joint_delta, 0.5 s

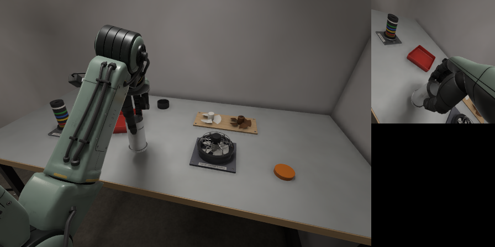R joints -33 -2 137 17 -101 -21, 363 278 1010, 0 0 -100, 45 89 0, 44, tips 19 22 149, 31 84 150, 8 85 150, -13 51 67. Torso joints 722. Base. Camera 213 -198 1312, 49 68 -54, 82 -58 1

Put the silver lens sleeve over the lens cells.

R365630447531418501485t502521496i499490497m500490497r500500500 B500500500
